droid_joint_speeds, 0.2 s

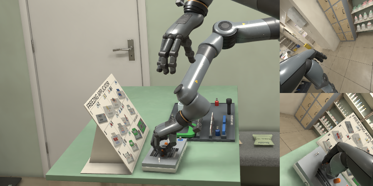R joints 90 21 -105 67 -129 58 -93, 649 13 55, 14 -18 -97, 99 -2 15, 0, tips 17 38 122, 24 52 123, 6 58 125, -14 43 57. L joints 101 82 -72 83 -106 97 -117, 603 337 462, 0 0 -100, -71 -70 0, 96, tips 17 13 122, 29 -106 123, 6 -107 125, -18 -107 121. Torso joints 759. Camera 683 1517 748, 2 -96 -29, -100 0 -7

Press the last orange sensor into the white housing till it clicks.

[-0.02, -0.02, -0.01, -0.04, -0.01, -0.02, 0.00, 1.00, -0.010, -0.079, 0.036, 0.005, 0.041, 0.023, 0.000, 0.048, 0.026, 0.000, 0.000, 0.000, 0.00, 0.00, 0.00, 0.00, 0.00, 0.00, 0.00, 0.00, 0.000, 0.000, 0.000, 0.000, 0.000, 0.000, 0.000, 0.000, 0.000, 0.000, 0.000, 0.000, 0.001]
